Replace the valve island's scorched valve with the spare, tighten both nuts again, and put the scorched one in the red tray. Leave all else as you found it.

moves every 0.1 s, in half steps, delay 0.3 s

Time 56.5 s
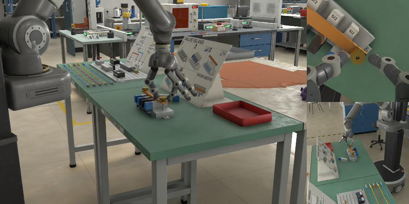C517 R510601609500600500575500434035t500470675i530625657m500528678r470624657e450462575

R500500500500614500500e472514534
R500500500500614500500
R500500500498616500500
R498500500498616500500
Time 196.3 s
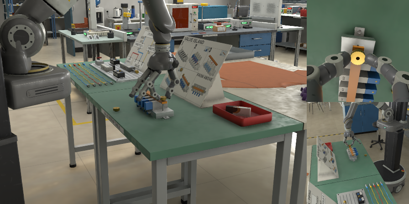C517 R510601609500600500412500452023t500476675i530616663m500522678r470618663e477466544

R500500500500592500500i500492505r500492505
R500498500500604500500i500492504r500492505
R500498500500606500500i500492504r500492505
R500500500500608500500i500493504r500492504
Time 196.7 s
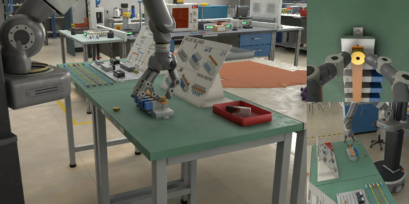C517 R510601609500600500402500480023t500476675i530608669m500522678r470609669e474464547

R500500500500610500500r500493504
R500498500500610500500i500496503r500494503
R500498500500612500500i500496502
R500500500500612500500
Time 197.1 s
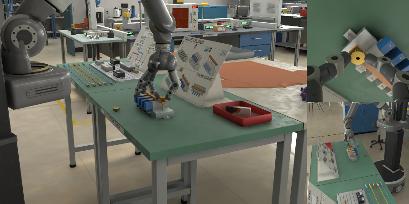C517 R510601609500600500426500567022t500476675i530599674m500522678r470598675e469462552

R500500500500610500500
R500498500500612500500
R498498500500614500500
R498500502500614500500
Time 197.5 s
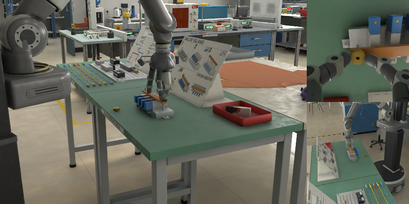C517 R510601609500600500492500600022t500476675i530595676m500522678r470595676e464461559

R500500502500616500500
R500498500500616500500
R500500500500616500500
R500500502500616500500
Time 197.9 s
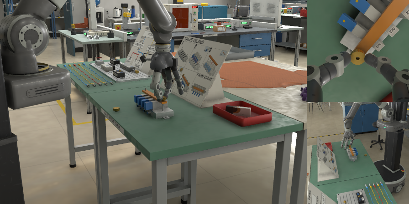C517 R510601609500600500572500570022t500476676i530595676m500522678r470595676e458460566

R500498502500616500500
R500500502498616500500
R498500500498616500500
R498500500500616498500
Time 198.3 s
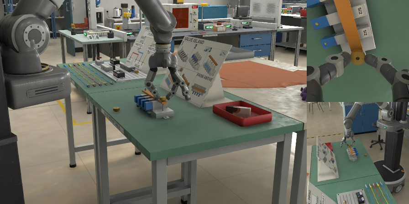C517 R510601609499600500599501487022t500476675i530595676m500522678r470595676e452461573

R498502500500616498500
R498502500500616500500
R498502500500616500500
R498502500498616500500
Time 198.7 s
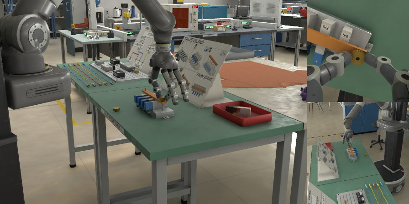C517 R511600609500600500552500414020t500477675i530595676m500521678r470595676e445463581

R498502502498616500500e468524537
R498502502500616500500
R498500502500616500500
R500502502500616500500
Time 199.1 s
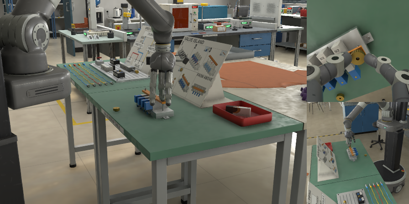C517 R510601609500600500465500406020t500477675i530595676m500521678r470595676e437468589

R500502502500616500500
R500502500500588500500t500503499m500493498
R500502502500546500500t500499500m500501500e482526523
R500502502500516500500t500498500m500502500
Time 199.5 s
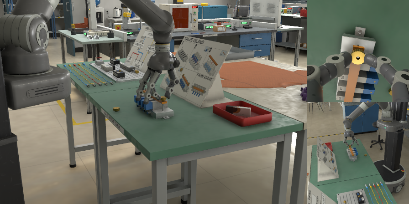C517 R510600609500600500402500480020t500478675i530595676m500521678r470595676e430475598

R500502500t500497500m500503500
Rt500496500m500504500
Rt500495500i500510495m500505500r500510495
Ri500519489r500517491
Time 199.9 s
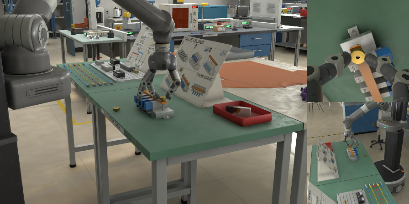C517 R510601610500600500400500501024t500476675i530595676m500523678r470595676e427478601

Ri500520488r500517490
R500500498t500498501i500518488r500515490
Ri500513491r500512491
R500500498i500508494r500511491
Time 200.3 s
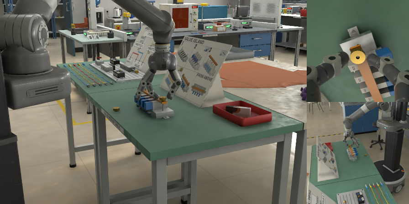C517 R510601610500600500400500501033t500471675i530607670m500527678r470607670e427478601

Ri500504496
hold
Rr500502498
R500500500500490500500
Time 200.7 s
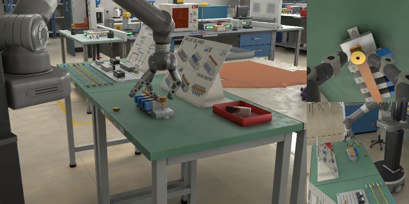C517 R510601609500600500400500501035t500470676i530623658m500528678r470622660e427478601

R500500500500446500500
R500500500500402500500i500501500
R500498498500386500500
R500498500500384500500
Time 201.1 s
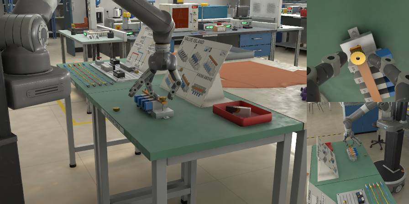C517 R510601609500600500402500483035t500469676i530624657m500528678r470624657e429476599

R500500500500384500500
R500500500500384500500
R500498500500384500500
R500498500500384500500
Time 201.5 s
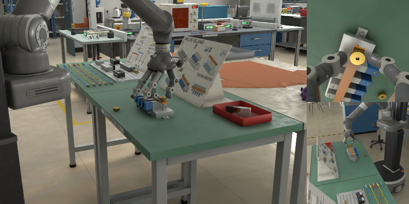C517 R510601609500600500442500419035t500469676i530625657m500528678r470625657e436469590

R500500500500384500500
R500500500500386500500
R500500500500386502500
R498500500500384502500
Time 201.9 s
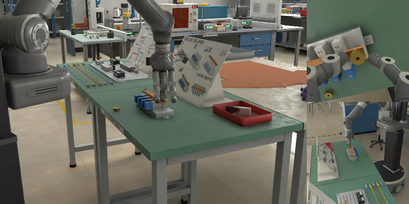C517 R510601609500600500539500408035t500469676i530625657m500528678r470625657e444464582

R500500500500384500500
R500498498500386500500
R500498498500384500500
R500500500500384502500
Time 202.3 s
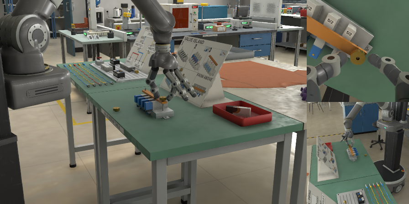C517 R510601609500600500596500473035t500469676i530625657m500528678r470625657e450461574

R500500500500386502500
R500500500500386500500
R500500500500384500500
R500500500500384502500
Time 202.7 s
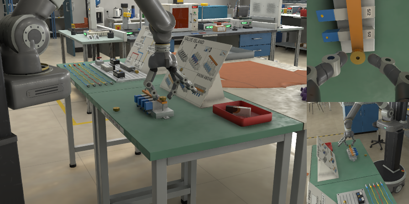C517 R510601609500600500587500549035t500469676i530625657m500528678r470625657e457460567

R500500500500384502500
R500500498500386500500
R500500498500388500500
R500500500500390500500
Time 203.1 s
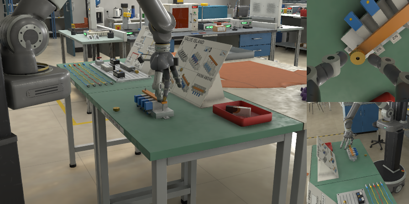C517 R510601609500600500516500599035t500469676i530625657m500528678r470625657e463460560

R500500500500390502500
R500500500500390502500
R500500500500390500500
R500500500502390500500
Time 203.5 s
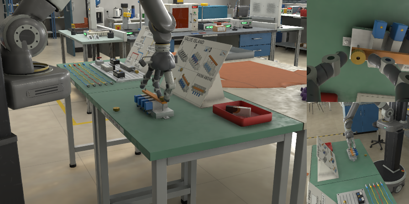C517 R510601609500600500427500569035t500469676i530625657m500528678r470625657e469462553

R500500500500392500500
R500500500500394500500t500501500
R500500502500418500500t500510500m500491500
R500500500500458500500t500513500m500488500
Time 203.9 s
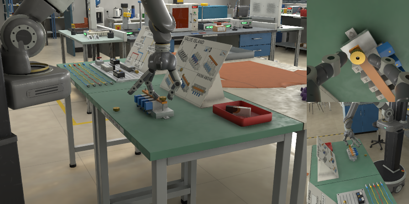C517 R510601609500600500400500491035t500469676i530625657m500528678r470625657e474464547

R500500500500486500500t500512500m500488500
Rt500501498i500499501m500497498r500499501
Rt500504497i500496503m500491495r500494505
Rt500508495i500492507m500486493r500493506
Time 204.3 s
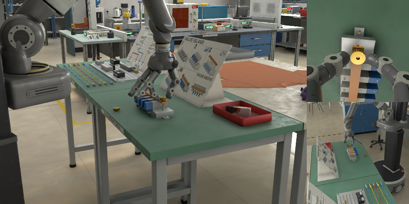C517 R510600609500600500412500452023t500477677i530625657m500523679r470625657e476465544

Ri500493506m500487495r500492506
Rt500509497i500492506m500486495r500492506
Ri500492506r500492506
R500498502i500492506r500492505
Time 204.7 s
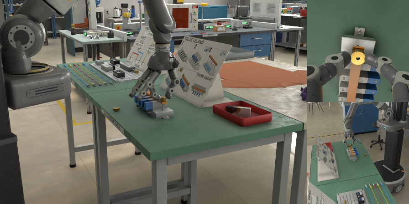C517 R510601609500600500412500452022t500476675i530620661m500522677r470619661e476465544

Ri500492505r500492505
Ri500494504r500492505
Ri500497502r500492505
Ri500496502r500492505
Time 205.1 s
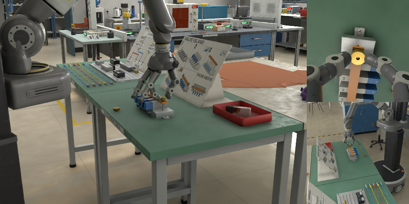C517 R510601609500600500412500453022t500477675i530611668m500522677r470609668e476465544

R500498502500510500500i500498501r500493504
R500498500500550500500
R500500500500588500500i500497501
R500500500500606500500
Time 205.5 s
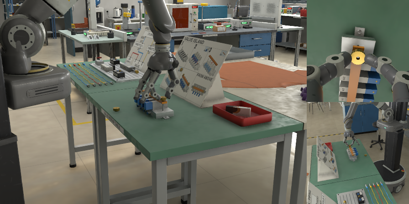C517 R510601609500600500411500453021t500477675i530604672m500522677r470600674e476465544

R500500500500610500500
R500500500500610500500i500495502
R500500502500610500500
R500498502500612500500i500495502
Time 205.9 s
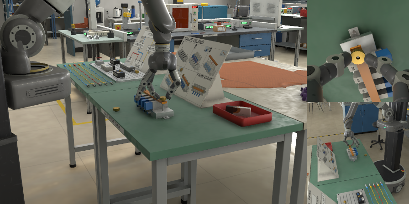C517 R510601609500600500404500529021t500477675i530600674m500522677r470597676e472463550

R500498500500612500500
R500500500500612500500
R500500500500614500500
R500500500500616500500
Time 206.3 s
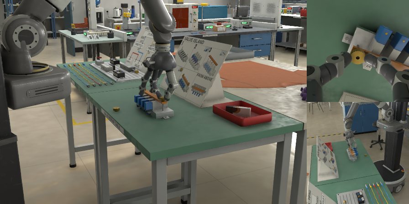C517 R510600609500600500450500586021t500477675i530596676m500521677r470597676e466461556

R498500500500616500500
R498500500500616500500
R500500500500616500500
R500500500500616500500
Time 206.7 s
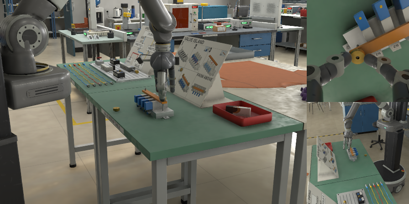C517 R510600609500600500545500589020t500477675i530595676m500521677r470597676e461460562

R498500502500616498500
R498500502500616498500
R500500500500616500500
R500502500500616500500t500507498m500490497
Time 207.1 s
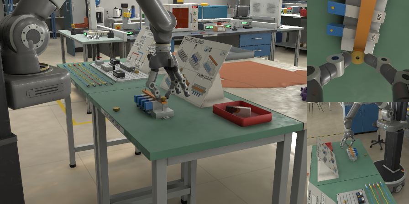C517 R510600609500600500595500531020t500477675i530595676m500521677r470597676e454460569

R500502500500616500500t500503499i500504498m500495499r500502498
R498502500500616500500i500509496r500507496
R500502500500616500500i500511495r500510495
R500502500500616500500i500509495r500509495
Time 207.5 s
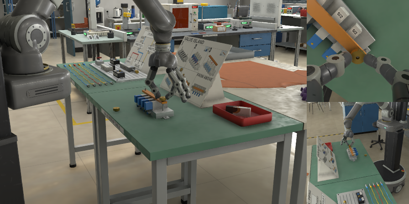C517 R510600609500600500577500436020t500478675i530595676m500521677r470597676e448462577

R498504500498616500500i500506496r500506496
R500504500498616500500i500504497
R500502502500616500500i500503498r500503498
R498502500500616500500
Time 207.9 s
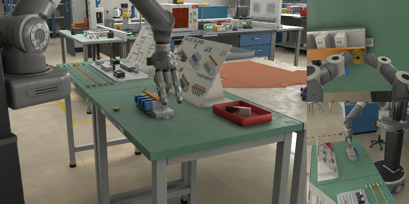C517 R510600609500600500498500400020t500478675i530607670m500521677r470607670e440465585

R498504500500614500500m500493498
R500504502500614500500
R500504500498616500500
R500504500498590500500t500501500m500497499
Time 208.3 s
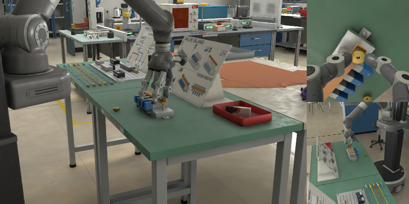C517 R510600609500600500421500439020t500478675i530609668m500521678r470610668e433471594

R500504500500546500500t500499500m500501500e484526522
R500504500500516500500t500498500m500502500
Rt500497500m500503500
Rt500495500m500504500
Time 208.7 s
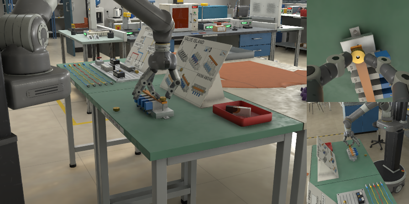C517 R510600609500600500400500498020t500478675i530609668m500521678r470610668e426479601

Rt500494500i500505497m500505500r500505497
Ri500510493r500509493
Ri500511492m500502500r500511492
Rt500498501i500509493r500509493
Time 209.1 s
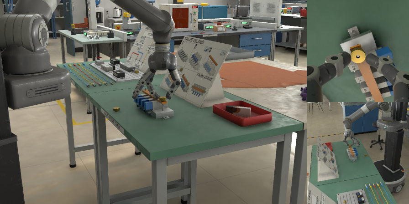C517 R510601610501600500400501501027t500475675i530610668m500525678r470610668e426480602

R498500498i500506495r500506495
Ri500504497
Rr500503497
Ri500501499
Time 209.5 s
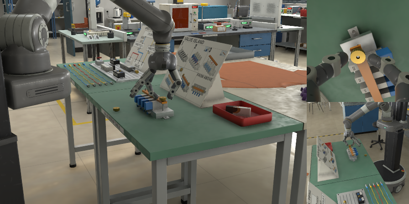C517 R510601609500600500400500501034t500470676i530622659m500528678r470623659e426480602

hold
R500500500500490500500
R500502500500448502500
R500500500500408502500
R502498498502392500500
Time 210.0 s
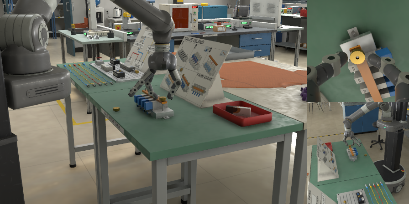C517 R510601609500600500400500498035t500470676i530624657m500528678r470622659e426479602

R500498500502390500500
R500500500500390500500
R500500500500390500500
R500500500500390500500
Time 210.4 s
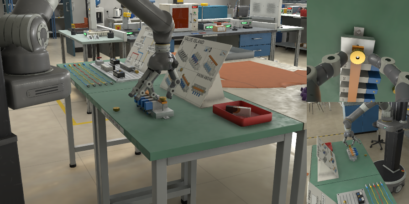C517 R510601609500600500423500437035t500470676i530624657m500528678r470622659e433471594

R500498500500392500500
R500498500500392500500
R500500500500390500500
R500500498500390502500
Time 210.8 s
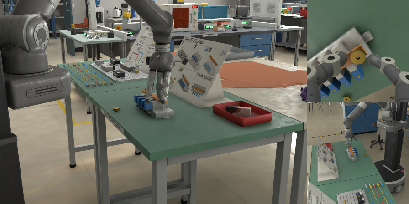C517 R510601609500600500497500400035t500470676i530624657m500528678r470622659e440466586

R500500500500392502500
R500500500502392500500
R498500500502390500500
R500498498500390500500
